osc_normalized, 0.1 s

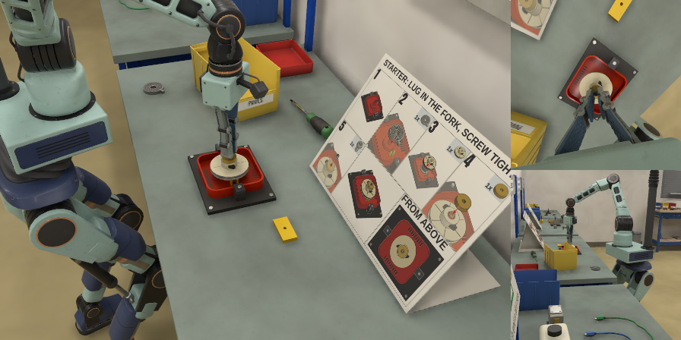R 276 -341 91, 0 0 -100, -83 -55 0, 9. Base. Camera -156 -1090 729, 43 65 -63, 83 -55 0

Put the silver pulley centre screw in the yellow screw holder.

[0.000, 0.000, 0.006, 0.000, 0.000, 0.000, 0.90, 0.000, 0.000, 0.000]
